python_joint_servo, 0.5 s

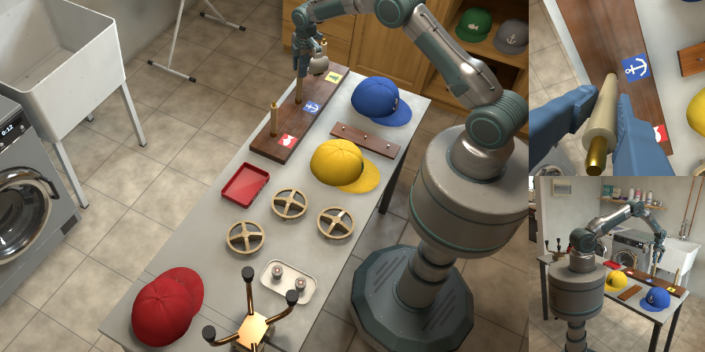R joints 2 57 69 0 53 -69, 721 -27 190, 0 0 -100, -92 39 0, 24. Torso joints 323. Base. Camera -143 1102 1422, 41 -44 -80, -73 -68 0
arm.servo_j([0.039, 1.003, 1.211, 0.003, 0.923, -1.210])
arm.gripper.move(0.024)
torso.move(0.323)
base.move(0.000, 0.000, 0.000)

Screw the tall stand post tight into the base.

arm.servo_j([0.027, 1.039, 1.133, 0.000, 0.972, 0.023])
arm.gripper.move(0.000)
